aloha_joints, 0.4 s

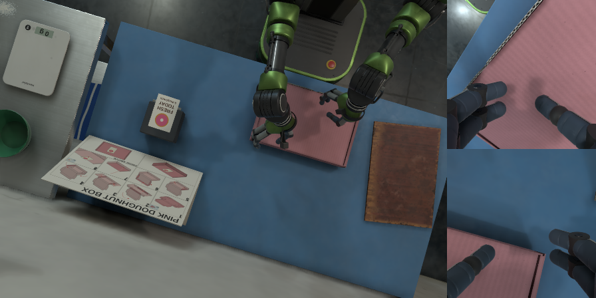R joints -7 20 86 30 -93 69, 661 -118 123, 46 -8 -88, 34 -90 26, 56, tips 0 -36 145, 12 36 146, -12 37 146. L joints -23 4 107 -18 -86 -116, 501 37 110, -2 -33 -94, 78 59 -22, 29, tips 0 23 144, 12 -23 146, -12 -23 146. Torso joints 679. Base. Camera 768 -239 1377, -3 -1 -100, -29 96 0
[-0.393, 0.071, 1.870, -0.312, -1.508, -2.029, 0.23, 0.000, 0.023, 0.144, 0.012, -0.023, 0.146, -0.012, -0.023, 0.146, -0.114, 0.348, 1.506, 0.522, -1.621, 1.209, 0.44, 0.000, -0.036, 0.145, 0.012, 0.036, 0.146, -0.012, 0.037, 0.146, 0.679, 0.000, 0.000, 0.000]

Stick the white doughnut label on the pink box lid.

[-0.198, 0.133, 1.792, -0.136, -1.671, -1.670, 0.12, 0.000, 0.016, 0.144, 0.012, -0.017, 0.146, -0.012, -0.016, 0.146, 0.058, 0.172, 1.726, 0.349, -1.721, 0.716, 0.35, 0.000, -0.029, 0.145, 0.012, 0.030, 0.146, -0.012, 0.030, 0.146, 0.679, 0.000, 0.000, 0.000]
